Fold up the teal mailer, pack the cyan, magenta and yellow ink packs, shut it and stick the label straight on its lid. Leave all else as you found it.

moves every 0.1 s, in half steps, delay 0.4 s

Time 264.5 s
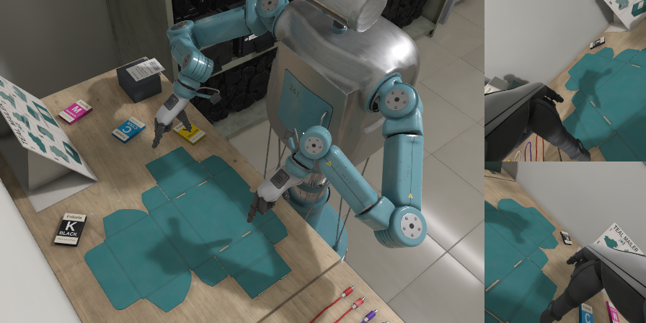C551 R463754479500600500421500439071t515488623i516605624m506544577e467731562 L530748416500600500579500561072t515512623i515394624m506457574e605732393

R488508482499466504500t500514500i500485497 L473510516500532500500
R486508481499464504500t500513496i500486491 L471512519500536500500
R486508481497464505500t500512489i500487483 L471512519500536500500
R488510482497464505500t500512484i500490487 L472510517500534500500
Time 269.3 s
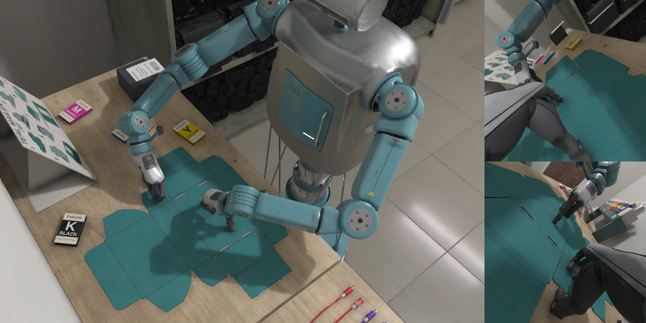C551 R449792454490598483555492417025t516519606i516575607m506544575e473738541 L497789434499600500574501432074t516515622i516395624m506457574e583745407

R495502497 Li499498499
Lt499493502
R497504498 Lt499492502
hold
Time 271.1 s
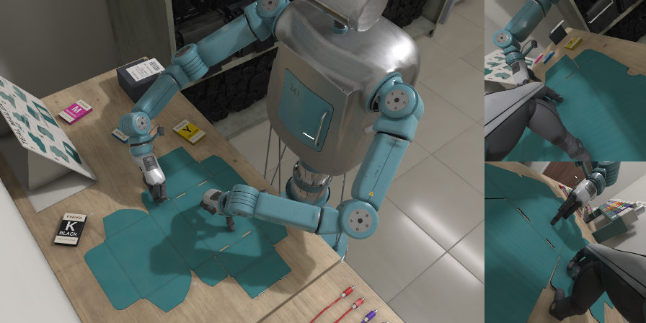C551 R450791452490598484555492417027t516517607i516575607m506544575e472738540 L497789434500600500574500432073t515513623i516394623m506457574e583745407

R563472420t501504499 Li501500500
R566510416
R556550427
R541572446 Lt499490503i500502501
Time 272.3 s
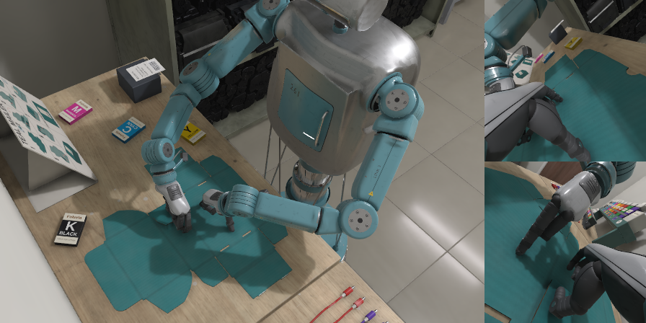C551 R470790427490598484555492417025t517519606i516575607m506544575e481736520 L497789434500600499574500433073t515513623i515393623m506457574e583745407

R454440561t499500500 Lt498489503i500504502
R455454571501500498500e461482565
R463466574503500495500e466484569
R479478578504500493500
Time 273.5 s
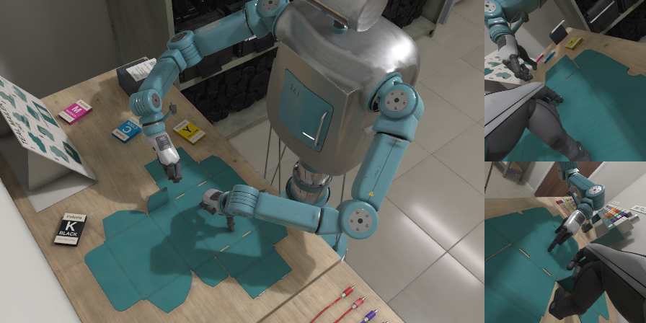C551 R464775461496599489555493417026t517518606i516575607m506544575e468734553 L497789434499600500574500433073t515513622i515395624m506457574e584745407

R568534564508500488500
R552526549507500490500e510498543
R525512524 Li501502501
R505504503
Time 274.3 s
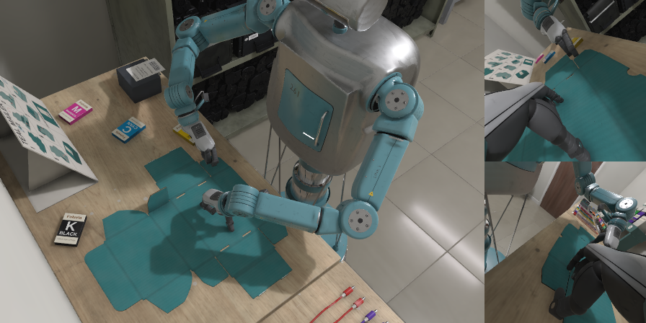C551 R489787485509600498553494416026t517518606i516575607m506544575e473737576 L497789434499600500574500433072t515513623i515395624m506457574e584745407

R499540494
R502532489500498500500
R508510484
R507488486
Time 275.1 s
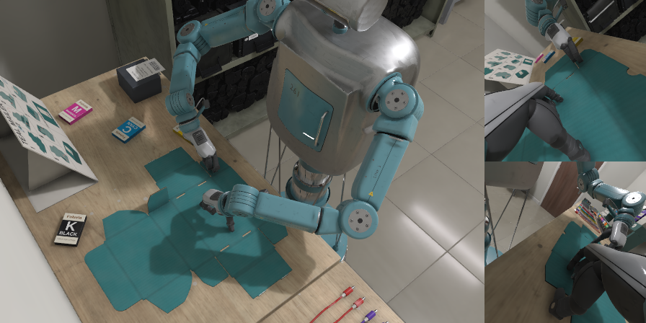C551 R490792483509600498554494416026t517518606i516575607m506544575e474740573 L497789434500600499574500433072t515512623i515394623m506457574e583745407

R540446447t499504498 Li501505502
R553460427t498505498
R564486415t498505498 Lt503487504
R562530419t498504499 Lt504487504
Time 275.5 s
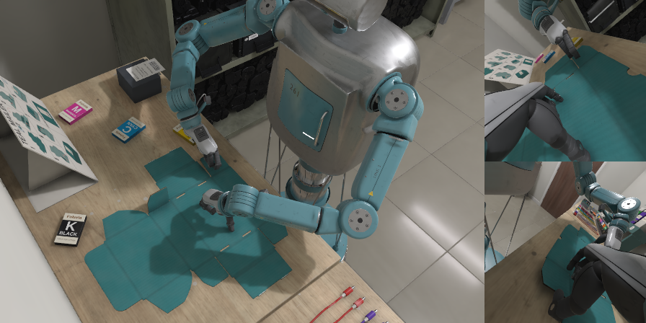C551 R491785482509600499554494416029t517516608i516575607m506544575e473738572 L497789434500600499574500433072t515513623i515394623m506457574e583745407

R549562434 Lt504488503
R533576455t499498501 Lt505489503
R523566470t499498501
R510544485t499498501 Lt505490503
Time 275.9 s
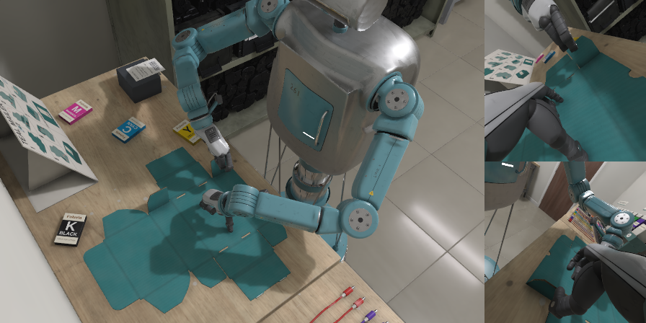C551 R501775469509600498554494416024t517521605i516575607m506544575e471739558 L497789434499600499574500433071t512511623i515395624m506457574e583745407

Rt499498501 Lt505491503
Rt500498501
R496498502 Lt507492503
R483472518t500498501 Lt506492503i500504501
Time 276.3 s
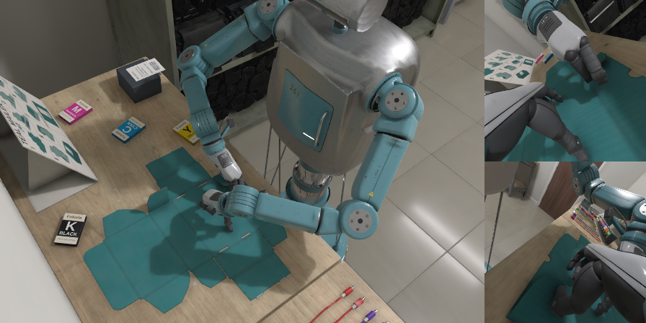C551 R509788458509600499554494416024t516521606i516575607m506544575e477746548 L497789434499600500574500433070t513510623i516395624m506457574e584745407

R468440537t500498501 Lt507492503
R453434553
R444446559t501500500 Li500505501
R436460556 Li500506501
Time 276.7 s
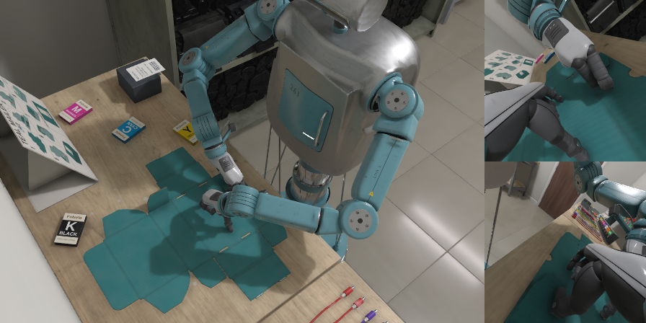C551 R510790458509600498554494416025t515519606i516575607m506544575e477747547 L497789434499600499574500433071t514511623i516395624m506457574e583745407

R431470550e482464553 Lt507492502
R423488543e487468544 Li501508502
R416502535499500502500 Lt507492502i501511503
R412518530 Li500513504
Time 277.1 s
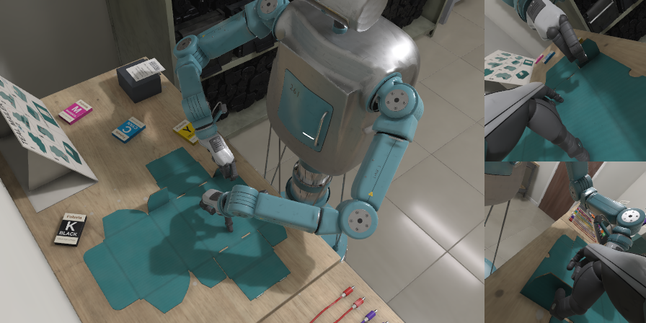C551 R501778468509600498554493416027t516518607i516575607m506544575e472740558 L497789434499600500574501432071t514512623i515395624m506457574e583745407

R411532529498500503500 Li500515504
R409538528497502505500 Lt507491503
R411542529498502506500
R411542529498500506500 Lt507490503i501513503
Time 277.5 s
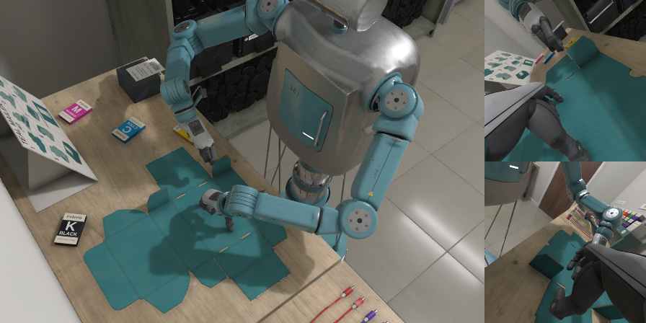C551 R486774477509600497554493416026t516518607i516575607m506544575e469734568 L497789434499600500574501432072t515513623i516395623m506457574e583745407

R417540527497500505500
R448526516
Lt507490503
R498502499 Lt507489503
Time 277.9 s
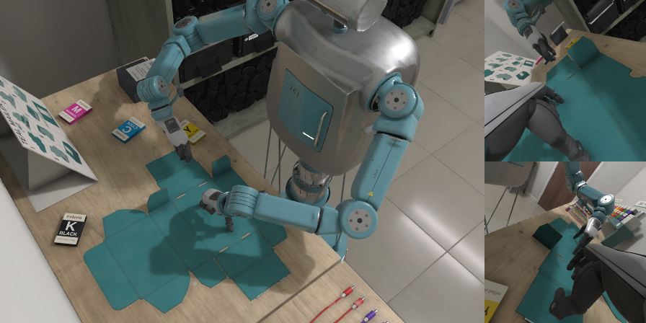C551 R467782483506600495554493416026t516518607i516575607m506544575e470734571 L497789434498600500573501432071t515513623i515397624m506457574e583745407

hold
hold
hold
hold
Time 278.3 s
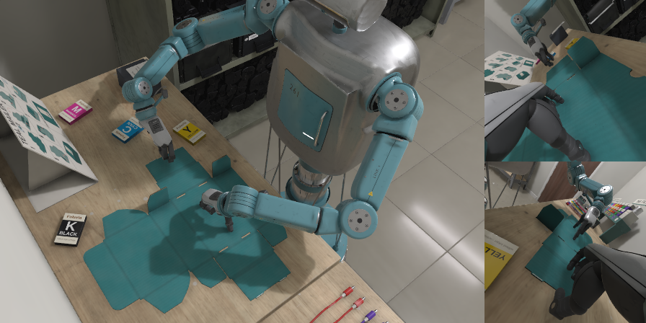C551 R455787487504600494554492416026t516518607i516575607m506544575e470735571 L497788434498600500573501432071t515513623i515398625m506457574e583745407

hold
Lt507489503
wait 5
Lt507490502
hold
Lt507491502
hold
hold
hold
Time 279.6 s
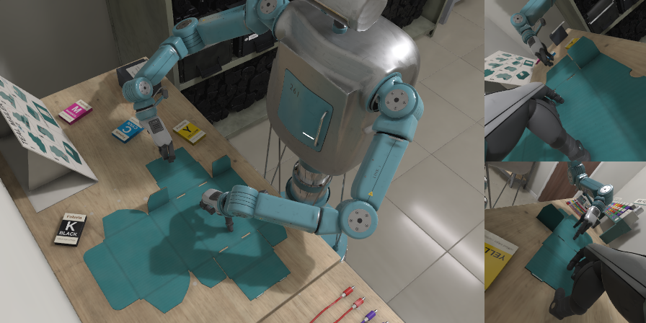C551 R455787487504600494554493416026t516518607i516575607m506544575e470735571 L497788434498600500574501432071t515513623i515397625m506457574e583745407

Lt506492502
hold
Lt505492502
hold
Lt504493501
hold
hold
Lt504495501
hold
Lt503496500
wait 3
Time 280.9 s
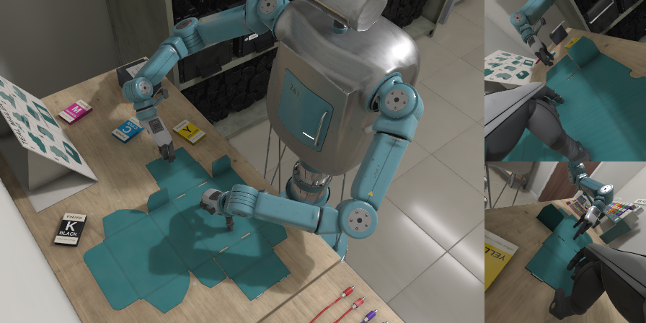C551 R455787487504600494554493416026t516518607i516575607m506544575e470735571 L497788434499600500574501432069t516511623i515398625m506457574e583745407

hold
hold
Li502512503
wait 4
R502524497500502500500
R506542494500504500500
R511534488 Li501512502
R510508485
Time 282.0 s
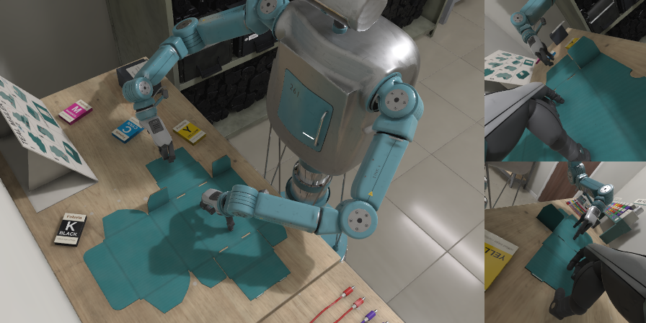C551 R455787487504600494554493416026t516518607i516575607m506544575e470735571 L497788434499600500574501433070t516512622i516398625m506457574e583745407

R506488487
R504476491
R506464487
R513456480t500502499
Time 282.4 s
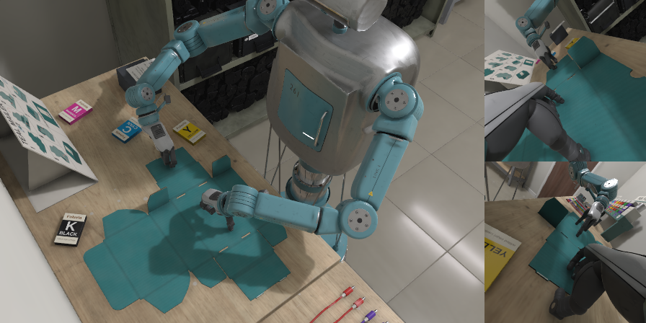C551 R457792486504600494552493415026t516518607i516575607m506544575e472737570 L497788434499600500574501433070t516512622i516398625m506457574e583745407

R522448467
R534446453t500504498e486482474
R550454432t499505497
R557466422 Li502509502
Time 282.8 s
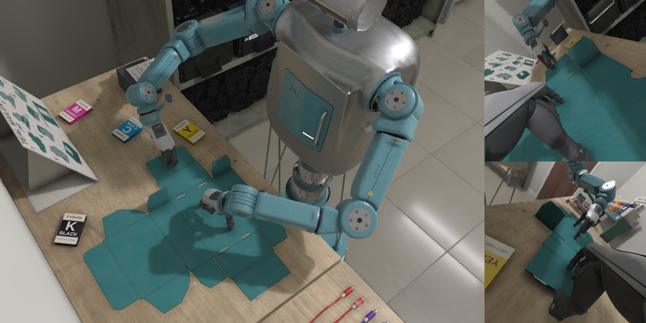C551 R458788485503600494552493415028t516516608i516575607m506544575e471736570 L497788434499600500574501433069t516512622i515399625m506457574e583745407

R543480442t499505498
R512484479 Li502509502
R483482518t500500501 Li501509502
R467492543t500498501 Li501509502
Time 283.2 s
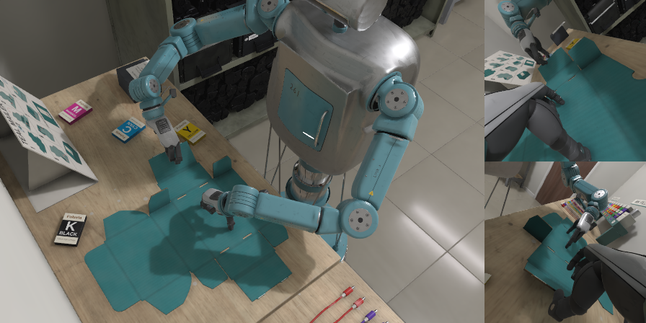C551 R463776477503600494552493415028t517516607i516575607m506544575e468733566 L497788434498600500574502433066t517511622i515402625m506457574e584745407

R454514558
R451530563t500498501 Lt501497501
R467524543
hold
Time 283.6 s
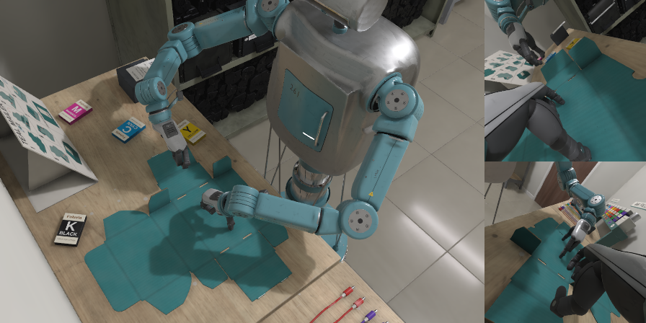C551 R468772471503600494552493415023t516521605i516575607m506544575e468732561 L497788434498600500574502433066t518510622i515401625m506457574e584745407

hold
hold
hold
hold
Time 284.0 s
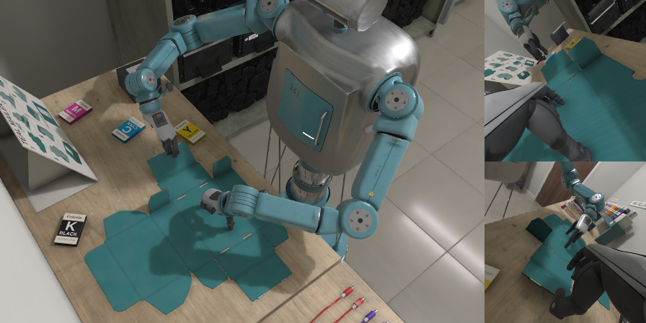C551 R459776483504600493552493415026t516519606i516575607m506544575e469732570 L497788434498600501574502433066t518511622i515402626m506457574e584745407

hold
Lt500497500
Li502508501
hold
Lt501497501
Li502509502
hold
Li502509502
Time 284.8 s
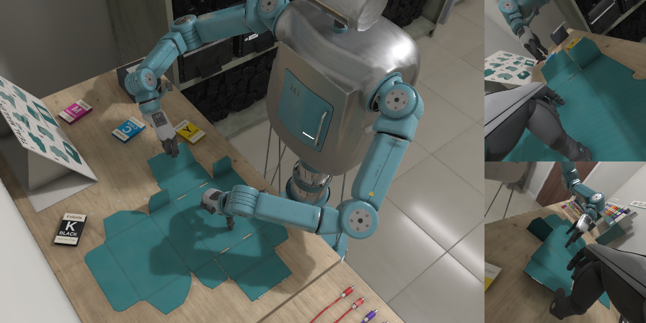C551 R459776483503600494552493415026t516518607i516575607m506544575e469732570 L497788434498600501574502433066t517510622i515402626m506457574e584745407

Li502508502
Lt500497500
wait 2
Lt502497501
Lt501497501
hold
Li502507501
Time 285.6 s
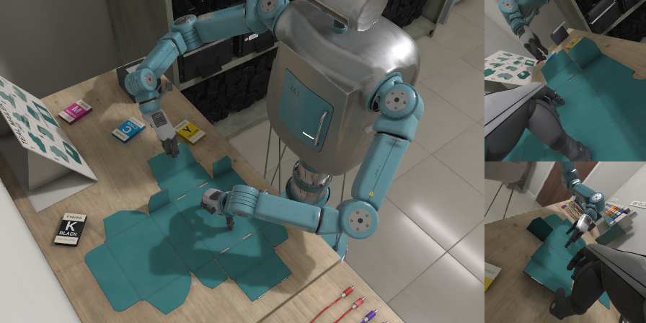C551 R459776483503600494552493415026t516518607i516575607m506544575e469732570 L497788434498600501574502433066t517510622i516402626m506457574e584745407

hold
hold
hold
Li502508502
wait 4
Lt501497500
Li501508502
hold
Lt503497500
Lt502497500i501508501
Li502507501
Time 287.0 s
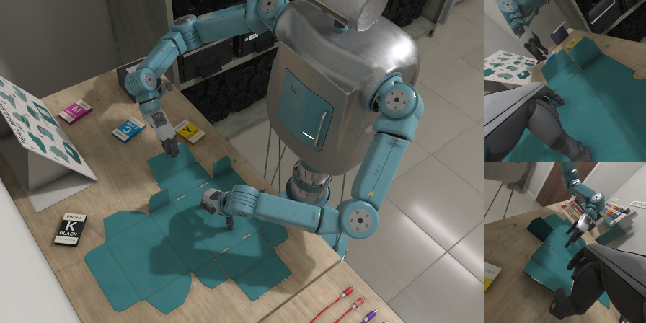C551 R459776483503600494552493415026t516518607i516575607m506544575e469732570 L497788434498600500574502433066t518510623i516402626m506457574e584745407

Li501506501
R496518502493500496500t501505500i501495500
R491546506483500489500
R492554504480500487500i501495500 Li501507502
R499540497482500488500i500495501
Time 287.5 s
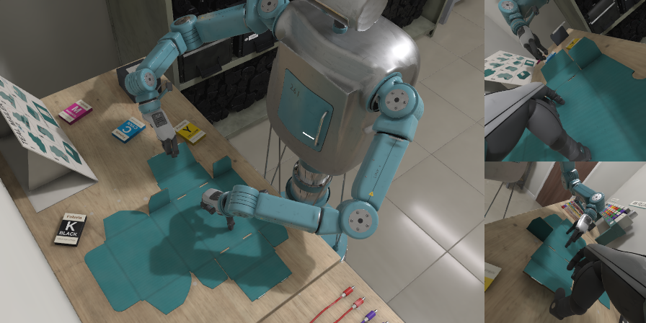C551 R459776483503600494552493415026t516518607i516575607m506544575e469732570 L497788434498600500574502433066t518510622i516402626m506457574e584745407

R509514487488500492500i500495501
R517492478t500502500i500495500
R514482478t500503500i500494500 Lt501497501
R506490487t501504500i501494500 Li501505501
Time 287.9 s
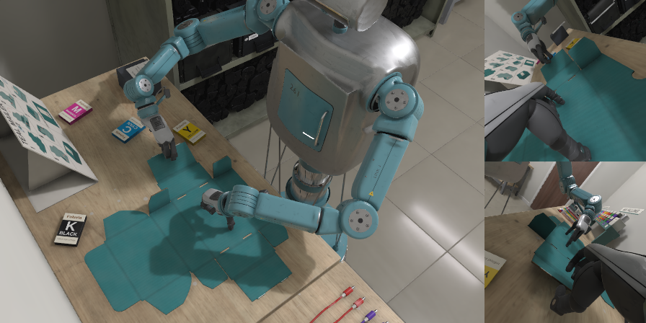C551 R459783483511598483551480417019t517523607i517570607m506544575e471736572 L497788434498600500574502433066t518510622i515401626m506457574e584745407

R501498496502500501500t500499500i501495500
R501500498i501494500 Li502504500
R499498497i501494500 Li502503500
R499500497502500501500i501494500
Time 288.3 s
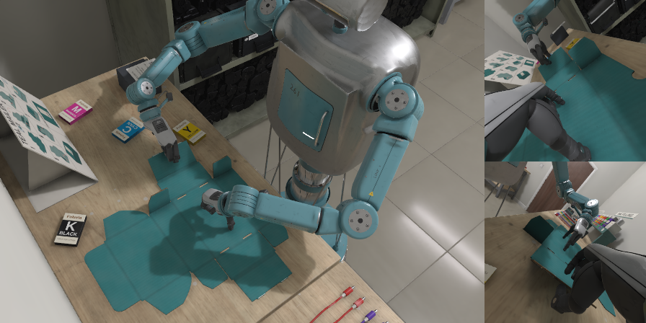C551 R462782480513597480551476417013t517525607i518563608m506544575e472738571 L497788434498600500574502433066t518510622i515402626m506457574e584745407

R501500496i500494499 Li502505501
R501500496t500502499i500499499m500500499 Li502507502
R501500496t500505498i500498497m500500498 Li501508502
R501500496502500501500t501508498i501496497m500500497e494492498
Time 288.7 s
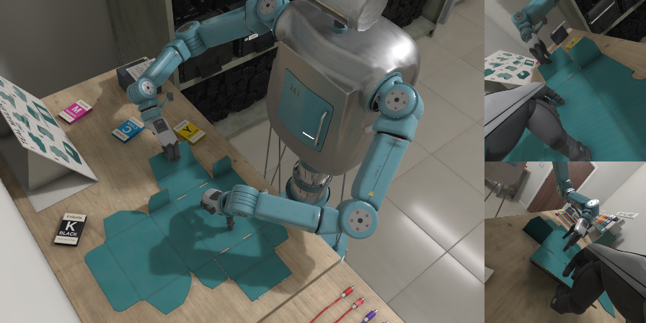C551 R462782480512597480551477417011t517524607i519556609m506544575e472738571 L497788434499600500574501433066t518510623i516401625m506457574e583745407

Rt501507498i501495497m500500497
R499498497502500501500t501506498i501495498m500500497
Rt501506498i501495498m500500497 Li501508502
R499500497i501494498m500500497 Li501509502
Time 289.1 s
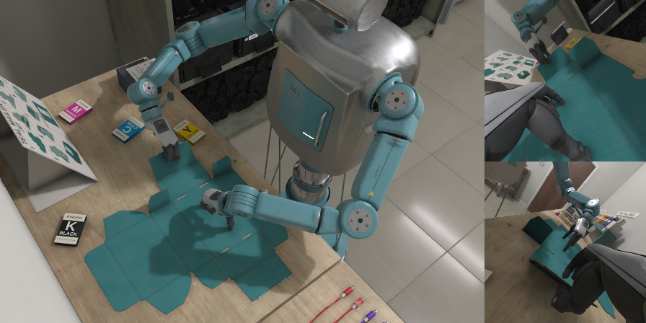C551 R462781479512597481551478417006t517527606i519552606m506544573e472738570 L497788434498600500574501433066t518510623i516401625m506457574e583745407

Rt500505498i501493497m500500497 Lt500497500
Ri501492496m500500497
R498502499502500501500m500500497
Rm500500497
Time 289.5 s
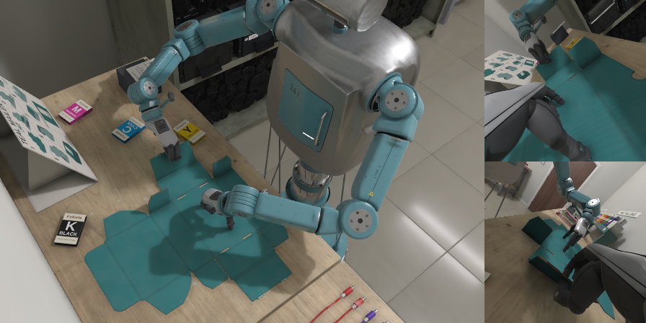C551 R463781479511598482552479417000t518533605i520550606m506544569e471736570 L497788434498600500574501433066t518510623i515401626m506457574e583745407

Lt501497501
Rm500501498 Li502508502
hold
hold
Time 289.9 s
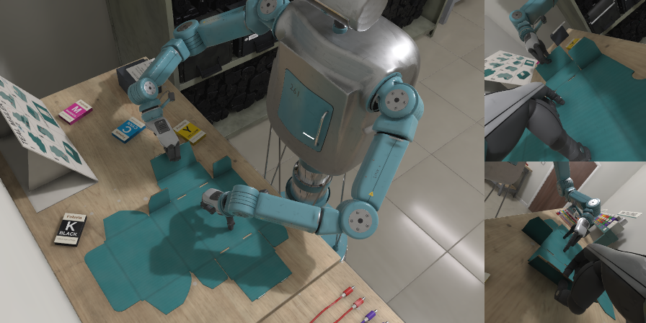C551 R463781479511598482552479417000t518534606i519551607m506544565e471736570 L497788434498600501574502433066t517510622i515402626m506457574e584745407

hold
R503484492503500502500
R508466484508500503500 Li502507501
R513458477509500504500 Lt500497500
R514460476510500507500
R516460472512500508500
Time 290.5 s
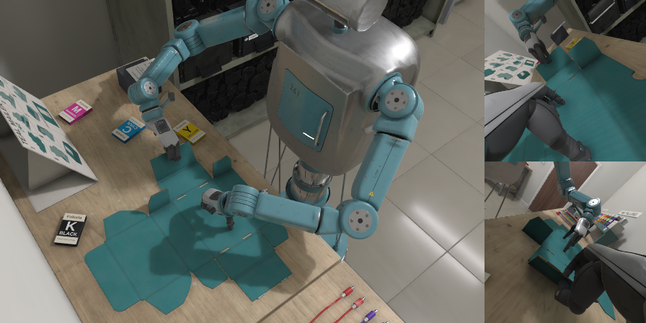C551 R463781478511598482552479417000t518534606i519551607m506545563e471736570 L497788434498600500574502433066t518510623i515402626m506457574e584745407

R518464469513500509500
R521468468513502509500i502492494
R523470465514500507500 Lt501497501i502508502
R524474463516500508500 Li502509502
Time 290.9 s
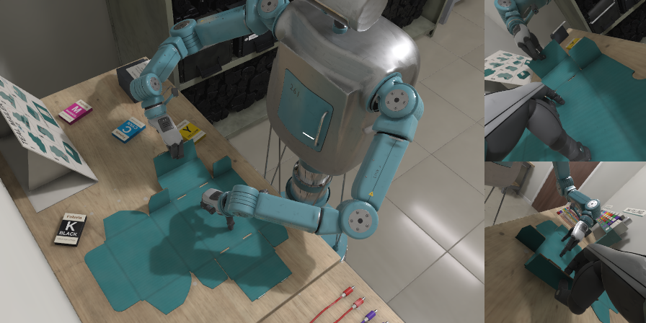C551 R466772474507599489553487416000t518535606i519550608m506545563e469733566 L497788434498600500574502433066t517510622i516401625m506457574e584745407

R523478465515500510500
R514484476
Lt500497500
Lt500497500
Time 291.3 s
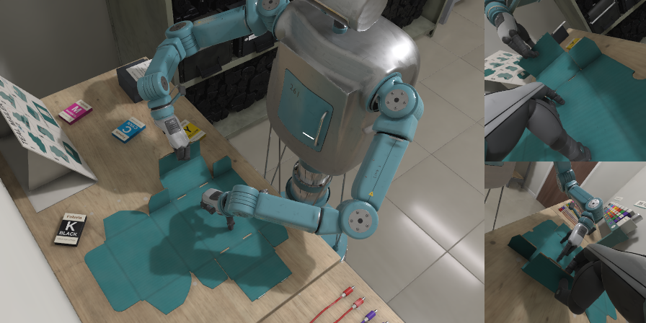C551 R471766468501600499553499415000t518535605i519549607m506545563e466729558 L497788434498600501574502433066t518510622i516402626m506457574e584745407

hold
R498500499
Rt500502499i502491493 Li501508502
hold
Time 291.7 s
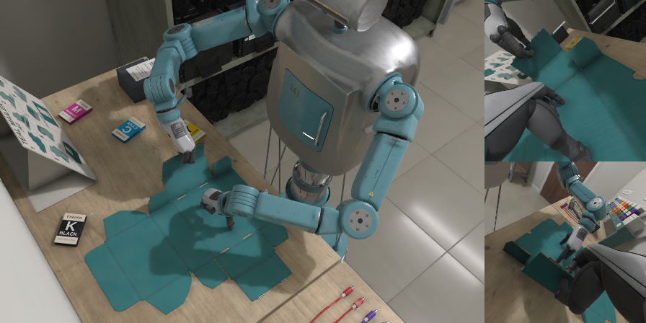C551 R473763465497600504553505415000t518535605i519549607m506545563e465727551 L497788434498600501574502433066t518510623i516402626m506457574e583745407

hold
R498500499503500499500
R498502499t500503498i502492494 Li501507501
Rt500501502i500496501
Rt500492511i497514514m500500502 Li501506501
Rt499471519i494540519m500499507 Li502506501
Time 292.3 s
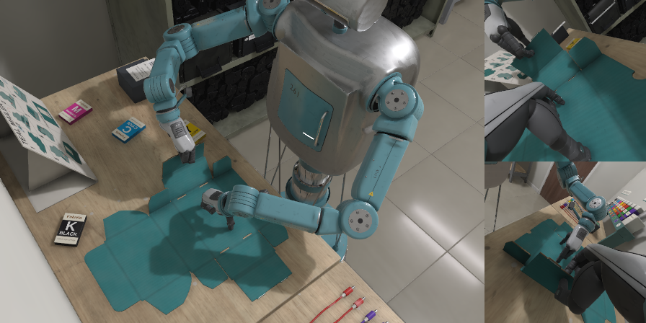C551 R473763465497600504553505415000t518535606i520549607m506545563e466727551 L497788434498600501574502433066t517510622i515402626m506457574e584745407

R498502499500500500500t496462515i496547513m500499509
Rt497466505i499536502m500500506
Rt498481498m500500505 Li501507502
Rt500491497i501509497 Li501508502
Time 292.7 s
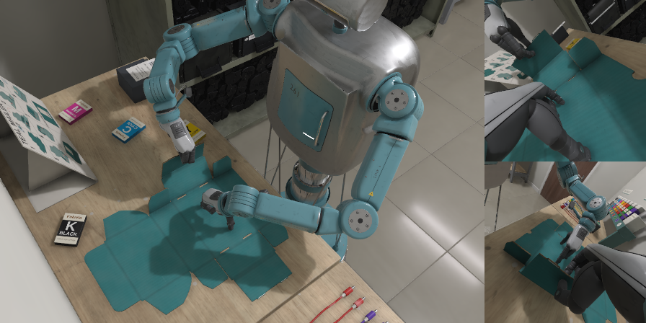C551 R473763465497600505553505415000t518533610i518551613m506545563e465727551 L497788434498600501574502433066t517510622i515402626m506457574e584745407

Rt501496499 Li502508502
hold
hold
hold
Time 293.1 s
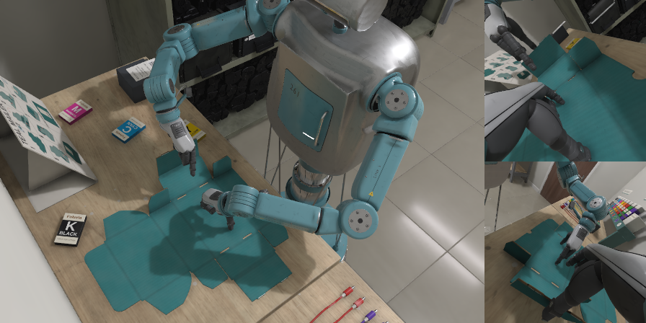C551 R473763465497600504553505415065t515491624i515600626m506544572e465727551 L497788434498600500574502433066t517510622i515401625m506457574e584745407

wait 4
Li501507501
Lt499497500
R501488496498500499500t500501500 L512516496t498487503i500509501
R507458490495502497500 L523490487t498485501i500511499
R516438479493502496500 L539466471502504497500t499482494i500513494
R530446462495504497500 L554452459506506499500t500487489i500511489e548474465
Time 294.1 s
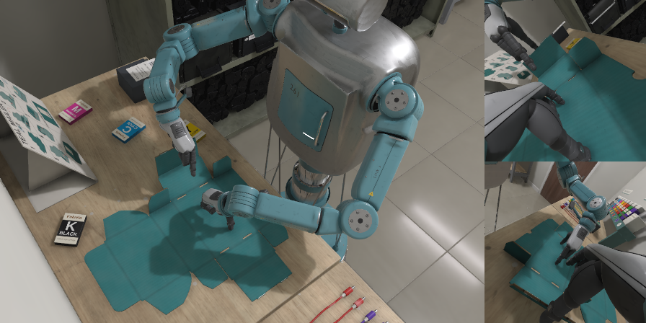C551 R473763465497600504553505415070t515487623i515601625m506543574e465727551 L497788434498600501574502433066t517510622i516402626m506457574e584745407

R542472448497506498500 L569458455507508500500t500489485i500510484e562472462
R549498437498508499500 L579472450507508500500t500493491i501508490
R550520432498508499500e513504444 L585484448508508498500t500491496i501506498m500500499
R547538437500506500500 L582492453508508498500t500501499i500498499m500499500
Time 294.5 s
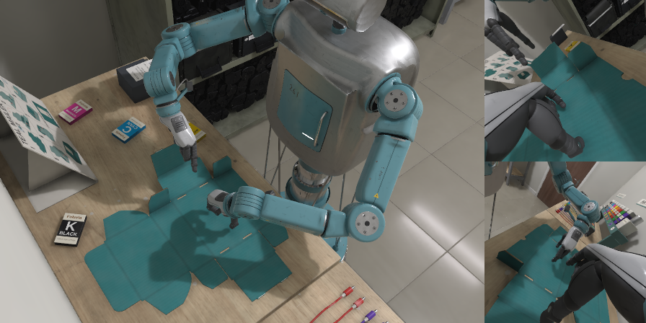C551 R476754462499600501552501415069t515488623i515601625m506543574e465725550 L502784431500600501573501432042t516492620i515415622m506457574e587744404

R540554447500506500500 L574500465506506499500t500499497i500501497m500500501
R533576457 L565510478504504498500i500500497m500500501
R525590466 L555518489503504499500t500497499i500502499m500500499
R517596475 L547522495t500499500m500500499
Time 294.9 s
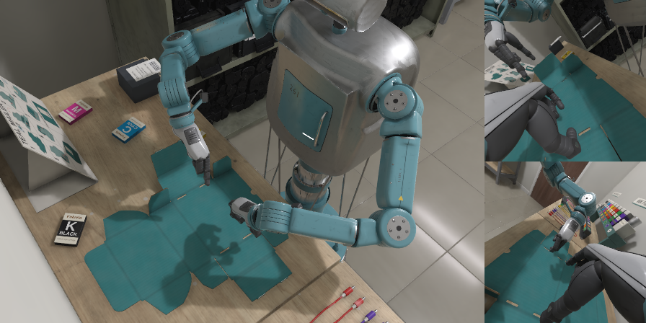C551 R486755448500600500547500412069t515488623i515601625m506543574e467724539 L519778420500600507569505428026t516482609i516425611m506457574e602739397

R512592482 L540522498
R511582488 L533522501m500500501
R507570493 L528520502i500499500
R502560497 L522518500
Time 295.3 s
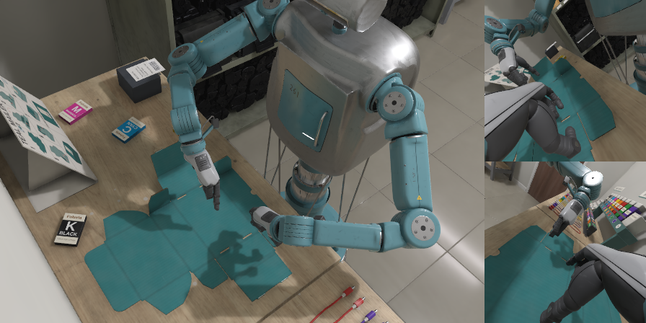C551 R492771440500600501545500411069t515488623i515601625m506543574e472730531 L532780416500600509567507426026t516481607i516425608m506456574e615736396

R501544498 L516516501
R499526502
Ri500506498
Rt500502501i501507498
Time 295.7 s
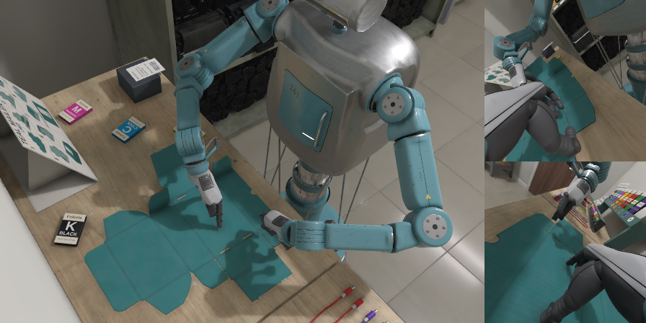C551 R494787438500600500545500411069t515488623i515601625m506543574e477738529 L539785416500600509567507426026t516481607i516425608m506456575e623736396

Ri501508497
Ri501507498
Rt500503501
Ri501503499
